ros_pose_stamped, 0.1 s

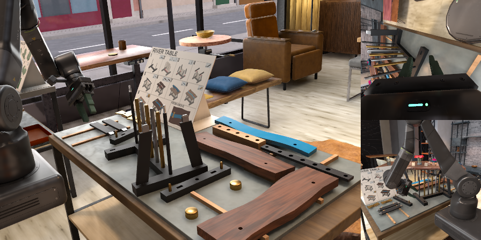R 362 127 144, -9 -74 -67, -33 66 -68, 40. Base. Camera -71 -1003 532, 55 76 -35, 79 -60 -8
pose: {position: {x: 0.3624, y: 0.1272, z: 0.1441}, orientation: {x: 0.136, y: -0.903, z: 0.391, w: 0.111}}
gripper: {position: 0.0399}
base: {forward: 0.0000, left: 0.0000, turn_left: 0.000}

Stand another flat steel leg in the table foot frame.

pose: {position: {x: 0.3797, y: 0.1764, z: 0.1313}, orientation: {x: 0.294, y: -0.855, z: 0.391, w: 0.171}}
